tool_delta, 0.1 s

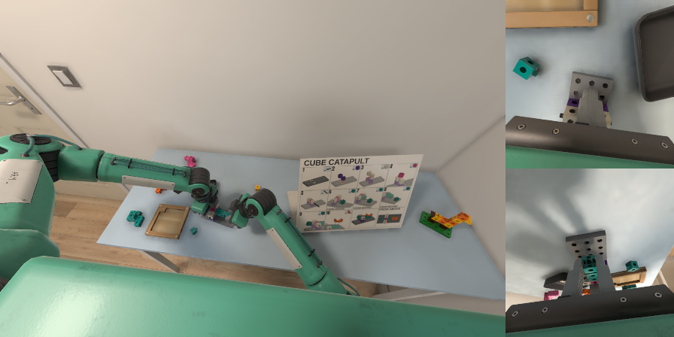R -86 659 313, -54 82 20, -33 1 -94, 19. L -175 684 345, -1 100 1, 32 0 95, 0. Base. Head 6 50. Camera 1486, 0 77 64, 100 0 0

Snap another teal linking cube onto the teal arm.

R497500502500500500490 L500500501500500500501 B500500500
